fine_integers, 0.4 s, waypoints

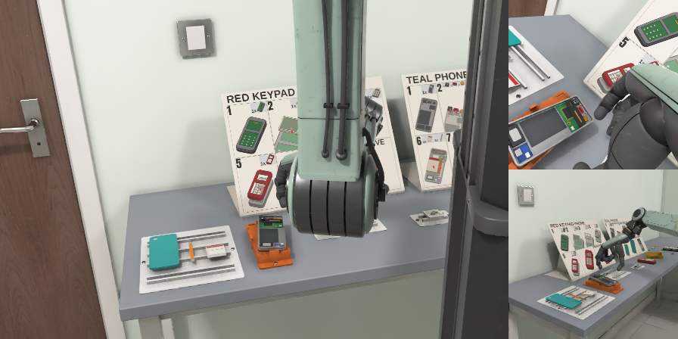R 210 -387 873, 13 9 -99, 72 -70 3, 41, tips 18 15 144, 19 98 145, 8 52 90, -13 48 79. Base. Camera 8 562 1350, 27 -89 -37, -96 -26 -6
20996,-38689,87276,-28554,-12086,-2362,4113,1829,1518,14383,1928,9846,14512,828,5236,8999,-1322,4831,7943,0,0,0

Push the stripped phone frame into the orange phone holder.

23007,-38372,87314,-25456,-18134,-1984,4320,1884,1412,14330,1932,9827,14525,829,5238,9011,-1327,4869,7919,8,0,-1
